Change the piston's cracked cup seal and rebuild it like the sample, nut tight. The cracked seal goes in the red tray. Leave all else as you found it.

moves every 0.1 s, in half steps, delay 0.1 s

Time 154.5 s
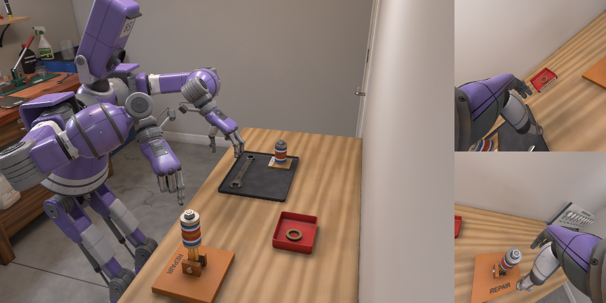C527 R464625449503600501555499416049t515503624i515590626m506544575r490540566e382597436 L496638526501600498410502544070t515494625i524409625m506409625r490460566e476601611

R537518600505484497500t500512500i500489500 L535542601t500495500i500503500m500501500e477524599
R537520600505484497500t500502500i500496500 L536542598501496502500t501491500i500503500m500501500r500500499e472524594
R537526597505484497500t500506500i500492500m500500498r500501498 L536542598t500500501r500500501e466520592
R537534593503484498500t500502500i500496500m500500499r500501500 L533542597498496501500t500497500i500504500m500505500r501500500e460518587
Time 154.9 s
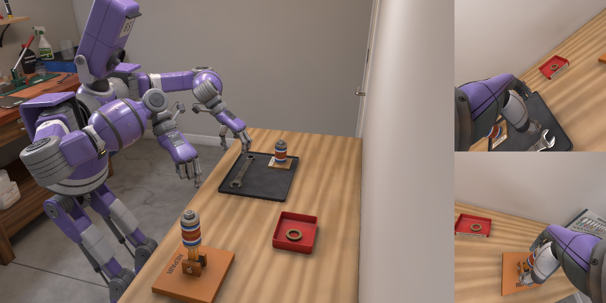C527 R472629471505600504564500423036t515512625i515582625m506544574r490540566e395597439 L503647548501600498409501542054t515484624i524416625m506415625r490460565e472606632

R534542592503484498500i500496500r500500501 L535542601498496501500t500502500m500502500r500500501e455516583
R533544590504486495500i500498500m500500501 L536538598t500498500e453510575
R535550589504486495500t501506499i501492499m500500499r500500499 L534542599498496501500t500502500i500501500m501502500e449510570
R536548591503486498500t500501500i500499500m500500501r499500500 L535542601498496501500e450506563
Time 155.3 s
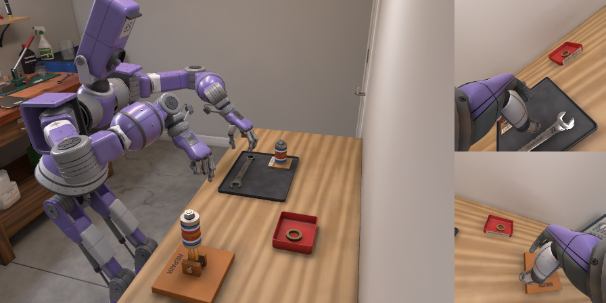C527 R480639491506600507573501431030t515515625i515576625m506544574r490540566e409600445 L510656569500600497408501540052t515485625i524419625m506418625r490460566e462609650

R535550589503484498500i500503500r500500501 L535544601498496501500
R534548587504484495500r500500501 L535540596
R533548590504486495500e554520549 L534540599500496500500
R533548590503486498500 L535542601500496500500
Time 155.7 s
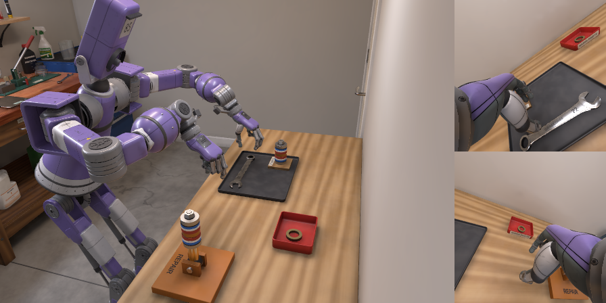C527 R487649510507599510580501440029t515516625i515577625m506544575r490540566e422605455 L517665591500600496407501538052t515487624i524419625m507420625r490460566e451611662

R534548587503486498500 L536542598498496501500
R535548589505484497500 L533538593
R535550589504484495500 L527532577500498500500
R534546587504486495500 L520522554500498500500
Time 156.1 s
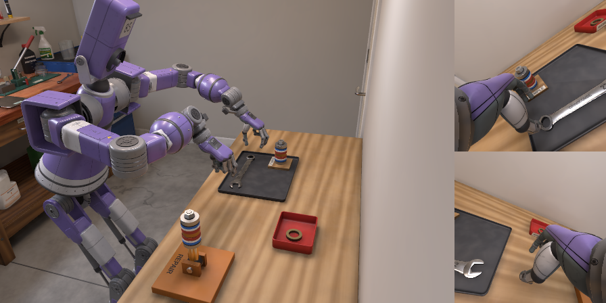C527 R494660530507599514586501449030t515516625i515578625m506544575r490540566e433610467 L524674612499600495406501535052t515487624i524419625m507420625r490460566e444611668

R534548587503486498500 L511510529
R535548589503486498500
R533546586504486495500 L500500500
R530544581504486495500
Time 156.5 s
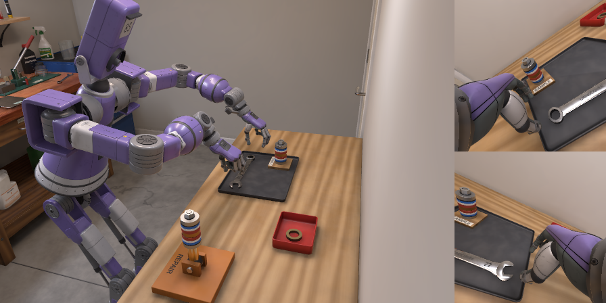C527 R502670550507598517591500459030t515516625i515578625m506544575r490540566e441616482 L526676617499600495406501535052t515487624i524419625m507420625r490460566e443612669

R525536567502488496500 L499500498
R519524545502492499500
R511510521
hold
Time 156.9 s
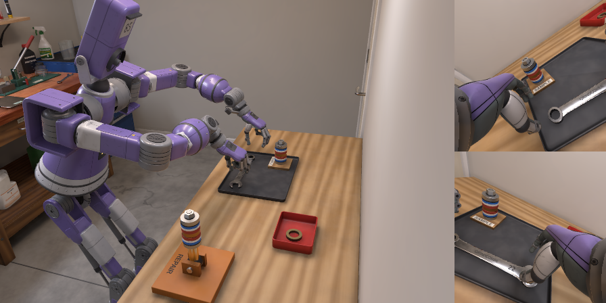C527 R506677563507598519594500466030t515516625i515578625m506544575r490540566e444621495 L526676617499600495406501535052t515487624i524419625m507420625r490460566e443612669

R499500498501500497500
R499500498
hold
hold
R498514515 L484516482500498500500
